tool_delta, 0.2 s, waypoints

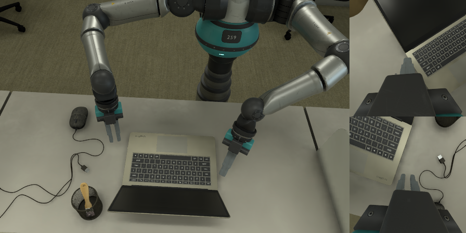R -172 820 501, 5 97 -23, -97 -1 -24, 14. L 188 803 375, -25 87 -42, -86 -1 51, 0. Camera 880, 3 81 59, 100 -4 0

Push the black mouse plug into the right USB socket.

R521534486502496480521 L497520473499500502501
